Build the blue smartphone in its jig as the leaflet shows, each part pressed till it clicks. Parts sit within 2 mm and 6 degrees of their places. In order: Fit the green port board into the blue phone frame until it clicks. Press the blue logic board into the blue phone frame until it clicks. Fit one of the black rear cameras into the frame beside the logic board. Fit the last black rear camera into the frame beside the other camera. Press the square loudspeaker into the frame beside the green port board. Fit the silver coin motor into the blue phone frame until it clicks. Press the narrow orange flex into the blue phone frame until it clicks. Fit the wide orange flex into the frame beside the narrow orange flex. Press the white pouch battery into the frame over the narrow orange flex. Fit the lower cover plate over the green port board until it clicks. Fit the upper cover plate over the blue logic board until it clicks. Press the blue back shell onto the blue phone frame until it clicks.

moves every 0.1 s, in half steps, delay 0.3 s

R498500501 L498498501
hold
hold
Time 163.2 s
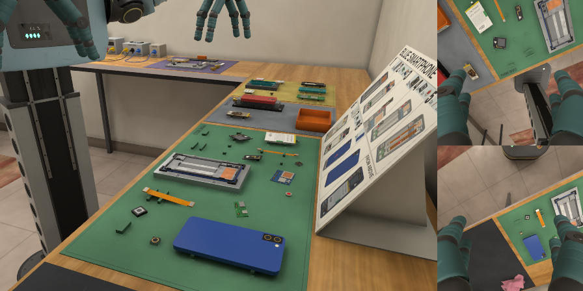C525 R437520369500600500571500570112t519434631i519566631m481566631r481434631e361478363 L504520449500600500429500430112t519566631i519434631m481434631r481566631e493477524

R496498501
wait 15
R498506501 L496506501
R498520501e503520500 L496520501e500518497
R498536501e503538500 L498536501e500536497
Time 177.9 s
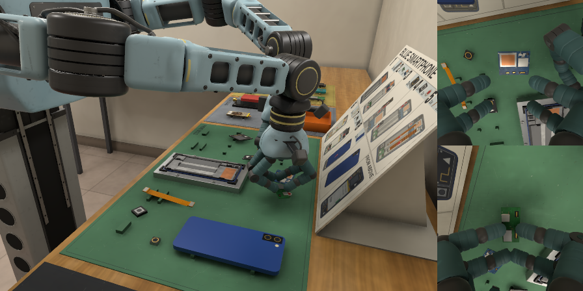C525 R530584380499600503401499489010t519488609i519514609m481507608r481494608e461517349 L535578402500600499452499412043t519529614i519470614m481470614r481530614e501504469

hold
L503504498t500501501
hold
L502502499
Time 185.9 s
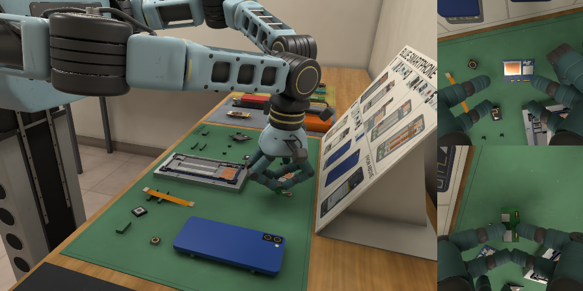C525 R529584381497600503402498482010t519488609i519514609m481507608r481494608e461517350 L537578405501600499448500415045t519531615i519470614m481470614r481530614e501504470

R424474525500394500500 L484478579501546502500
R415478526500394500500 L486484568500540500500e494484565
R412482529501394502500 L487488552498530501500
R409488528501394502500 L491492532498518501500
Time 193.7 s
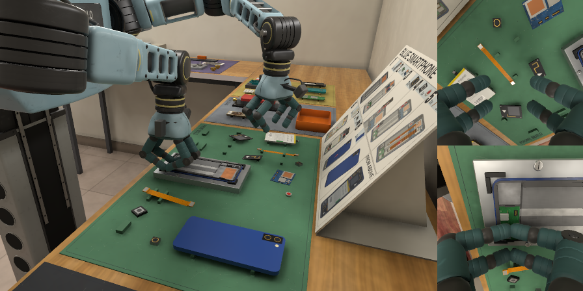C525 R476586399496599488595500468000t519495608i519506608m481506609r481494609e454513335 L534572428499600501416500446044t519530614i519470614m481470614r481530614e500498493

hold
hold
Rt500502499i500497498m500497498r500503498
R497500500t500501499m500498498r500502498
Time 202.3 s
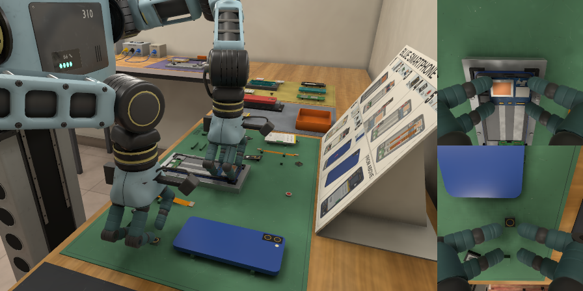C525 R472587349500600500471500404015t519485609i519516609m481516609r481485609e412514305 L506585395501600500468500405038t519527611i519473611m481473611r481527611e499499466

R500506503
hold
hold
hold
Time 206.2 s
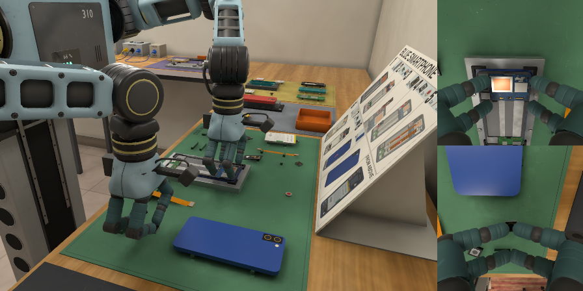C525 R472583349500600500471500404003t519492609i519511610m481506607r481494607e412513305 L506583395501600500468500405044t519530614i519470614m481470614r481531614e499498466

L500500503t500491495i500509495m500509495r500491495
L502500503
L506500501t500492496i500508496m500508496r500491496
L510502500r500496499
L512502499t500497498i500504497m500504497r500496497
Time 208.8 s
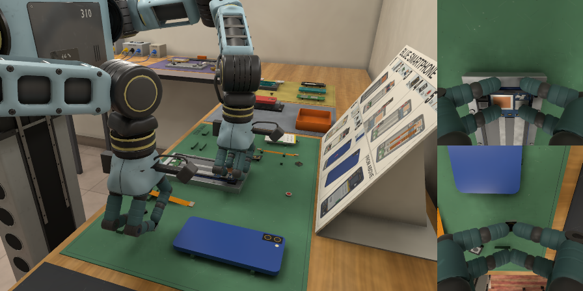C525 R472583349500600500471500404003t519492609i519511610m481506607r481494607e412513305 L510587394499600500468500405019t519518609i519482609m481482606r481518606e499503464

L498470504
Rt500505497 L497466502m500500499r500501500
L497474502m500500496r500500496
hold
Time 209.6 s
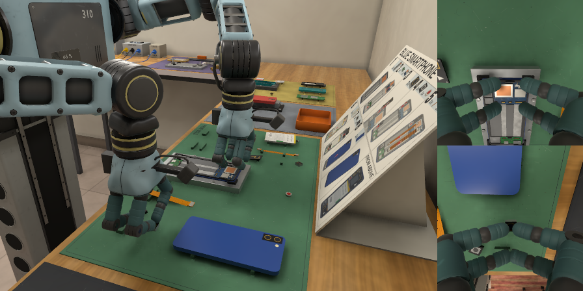C525 R472583349500600500471500404003t519491609i519510609m481506607r481494607e411513305 L510580394500600500468500405019t519518609i519482609m481482610r481518610e499499465

R512480526 L519484516500518500500t500497498i500503498m500503498r500496498
R524472549 L542480529500530500500t500499500i500501500m500501500r500499500
R537472570500502500500 L561480542498536501500t500498498i500503498m500503498r500497498
R551474594e598482541 L584486555498540501500t500500501i500499501m500499501r500500501
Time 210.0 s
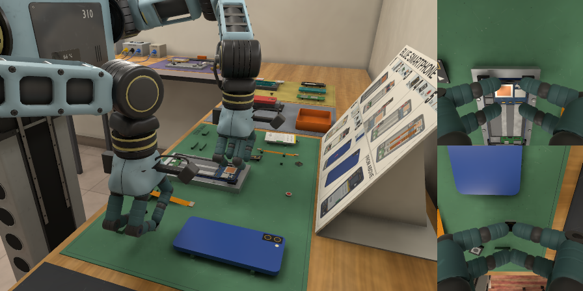C525 R472582349500600500471500404003t519491610i519510609m481506607r481494607e412512305 L511580394500600500466500406019t519518609i519482609m481482609r481518609e499499465

R562478613 L598494564500540500500t500498499i500502499m500503499r500497499
R567484622 L604504569500540500500t500496498i500505497m500505497r500494497
R568488627 L604512569502540499500t500500501i500500501m500500501r500500501
R568496627502502499500 L593522560499542498500t500501501r500502501
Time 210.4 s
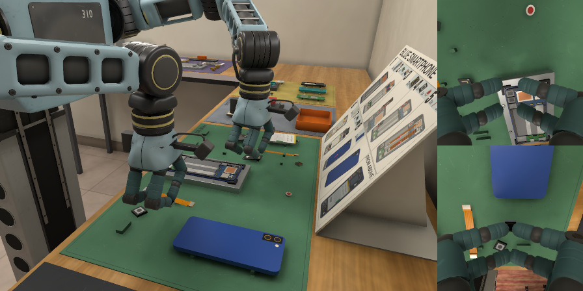C525 R479578360500600499470499405003t519491610i519510609m481506607r481494607e423510309 L521577400500600500448500415016t519516608i519484608m481484608r481516608e501499471

R568502627 L576526551500540497500
R563510618 L551526534500536497500
R556516605 L531522522500528497500
R544522582502502496500 L514514509500518497500
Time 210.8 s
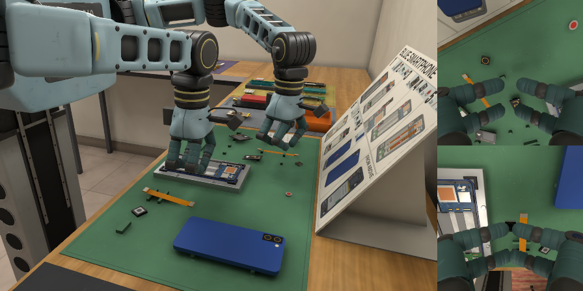C525 R489575379499600499470499405003t519491610i519510609m481506607r481494607e444509323 L537578411499600500431499428012t519514608i519486607m481486607r481513608e502504477

R531526562
R518526534
R507526512 L497498500500500500500
R501520502
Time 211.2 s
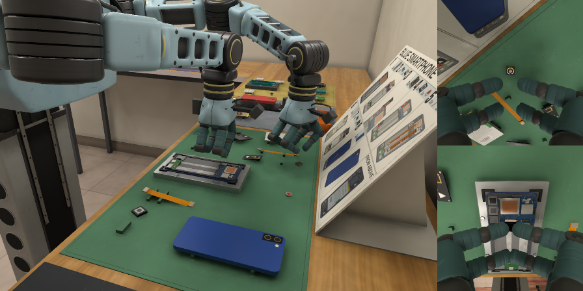C525 R501577400499600499469499405003t519491610i519510609m481506607r481494607e457512341 L547583417500600500417500444015t519515609i519484609m481484609r481516609e503508477

R499514498
R499508498
hold
hold
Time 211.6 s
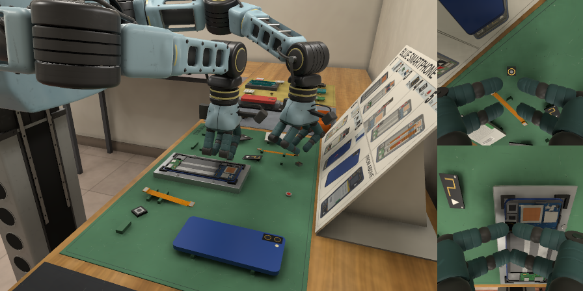C525 R504582406500600500468500405003t519491610i519510609m481506607r481494607e459514345 L547583417500600500416500446015t519515609i519484609m481484609r481516609e503508477

Rt500506495i500491494
hold
hold
hold
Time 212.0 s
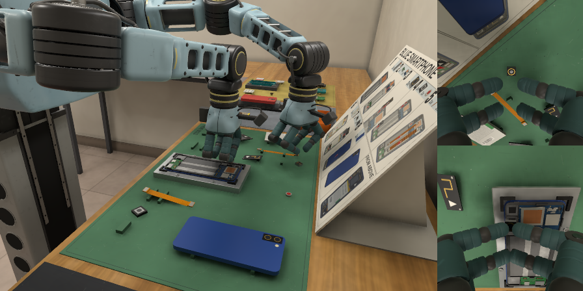C525 R504584406500600500468500405003t519491610i519510609m481506607r481494607e459515345 L547583417500600500416500446015t519515609i519484609m481484609r481516609e503508477

R496500498 L496498498
hold
hold
hold
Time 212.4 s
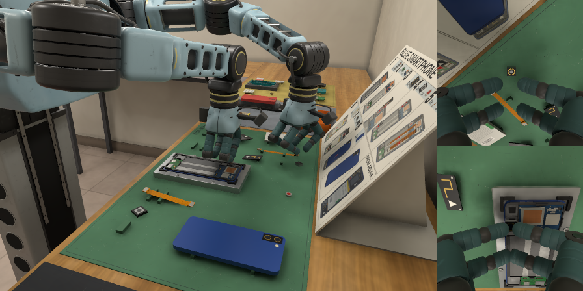C525 R504584406500600500468500405003t519491609i519510609m481506607r481494607e459515345 L547583417500600500416500446015t519515609i519484609m481484609r481516609e503508477

R497498500
hold
hold
R499502498498504501500 L496512501e500504493
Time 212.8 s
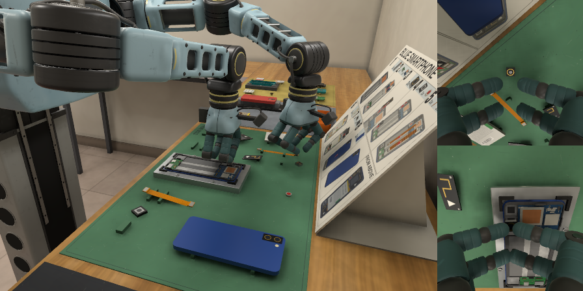C525 R504584406500600500468500405003t519492609i519511610m481506607r481494607e459515345 L547583417500600500416500446015t519515609i519484609m481484609r481516609e503508477

R502504499498506501500 L496522501e500508490
R500508500 L496526501
R500508500 L497524500
L497520500
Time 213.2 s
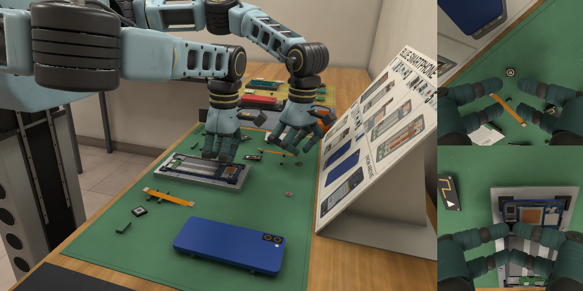C525 R504584406500600500467500406003t519492609i519511610m481506607r481494607e459515345 L547584417500600500416500446015t519515609i519484609m481484609r481516609e503508477

R497502500499500498500 L497516500
L497510500
R497500500 L497506500
L497504500
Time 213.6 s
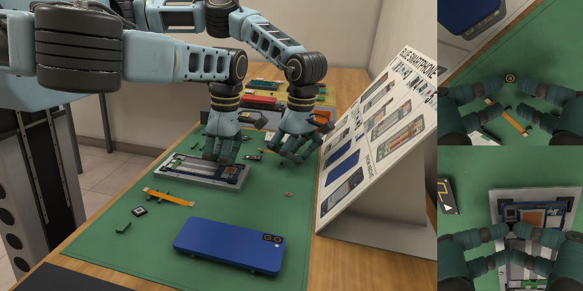C525 R505585406500600499466499406003t519492609i519511610m481506607r481494607e459515346 L547588417500600500416500446015t519515609i519484609m481484609r481516609e503510476

hold
hold
hold
R497502500
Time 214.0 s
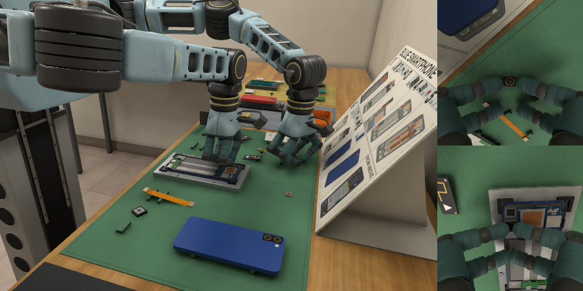C525 R504585406500600499466499406003t519492609i519511610m481506607r481494607e459515346 L547590417500600500416500446015t519515609i519484609m481484609r481516609e503511475

R497506500t500505497i500490492
R497510500
R497512500
R497516500
R497518500
hold
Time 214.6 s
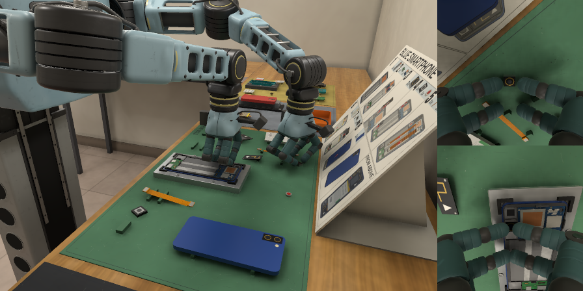C525 R504586406501600499466499406003t519491609i519511609m481506607r481494607e459515346 L547590417500600500416500446015t519515609i519484609m481484609r481516609e503511475

Rt500506497i500491496
hold
R497514500
R497510500
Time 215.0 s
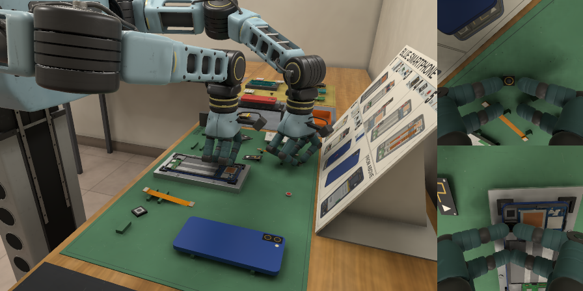C525 R504586406501600499466499406003t519491608i519511608m481506607r481494607e459516346 L547590417500600500416500446015t519515609i519484609m481484609r481516609e503511475

R497504500
R497500500
R497496500 L498498501
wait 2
R497498500
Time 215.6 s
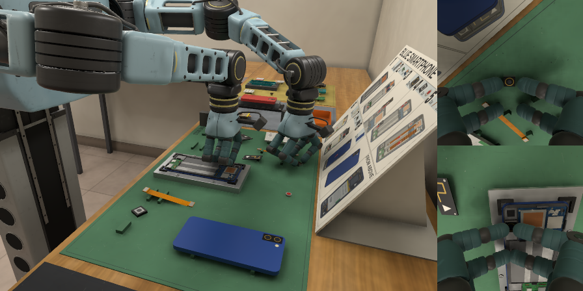C525 R505586406501600499466499406003t519492609i519511608m481506607r481494607e459516346 L547590417500600500416500446015t519515609i519484609m481484609r481516609e503512475

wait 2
Rt500503498i500495497m500497498r500503498 Lt500495500i500505500m500505500r500495500
Rt500500499i500500499m500501500r500501500
Rt500498500i500502500m500502500r500498500 Lt500495500i500505500m500505500
Rt500495500i500505500m500504500r500496500 Lt500495500i500505500m500505500r500495500
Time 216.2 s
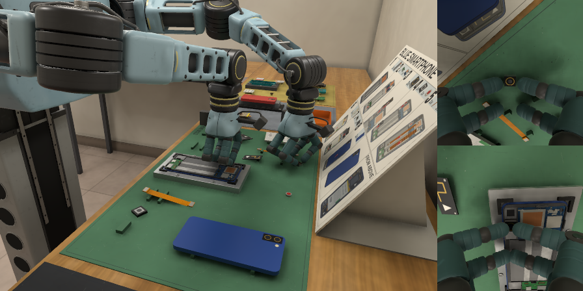C525 R504586406500600499466499406003t519491610i519510609m481506607r481494607e459516346 L547590417500600500416500446015t519515609i519484609m481484609r481516609e503511475

Rt500493500i500506500m500507500r500492500 Lt500495500i500505500m500505500r500495500
Rt500495500i500506500 Lt500501500i500499500m500505500
Ri500502500m500505501r500495501 Li500499499m500505500r500495500
R500498500r500497501 Lt500498499i500503498m500501499r500499499
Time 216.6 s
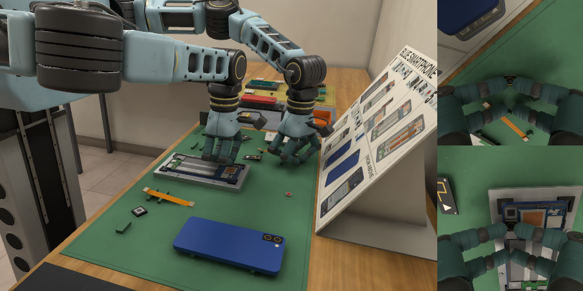C525 R504586406500600499466499406008t519488609i519513609m481509608r481492608e459515346 L547590417500600500416500446003t519509609i519490609m481490609r481510609e503511475

Ri500499500 Lt500495498i500506497m500503497r500496497
Lt500493497i500509495m500506494r500494495
Lt500494496i500509494r500494495
hold
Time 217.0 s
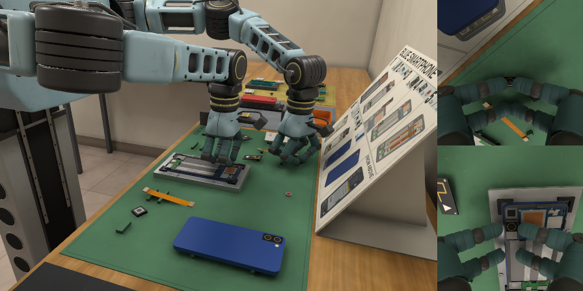C525 R504586406500600499466499406016t519484609i519516609m481514608r481486609e459516346 L547590417500600500416500446004t519510609i519489609m481494610r481507609e503511475

Li500510494
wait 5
R497496500
R497492500
R497484500
R498480501
R498478501 L497498500
R497480500 L497492500
